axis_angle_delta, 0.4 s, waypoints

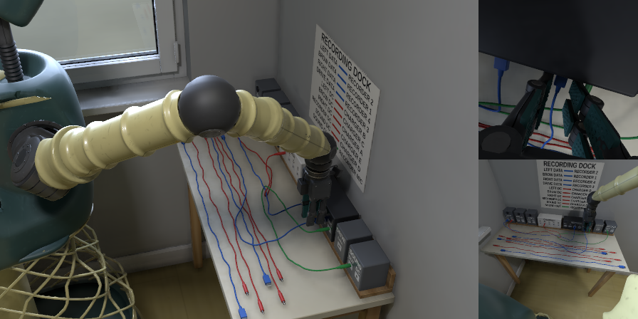R 733 -379 835, 0 0 -100, -13 -99 0, 25. Base. Camera 76 -1419 1904, 31 75 -59, 92 -38 0

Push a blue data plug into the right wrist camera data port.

position: -1.3 3.5 4.8; rotation: -0.07 0.00 1.00 5.3
base: 0.0 0.0 0.0
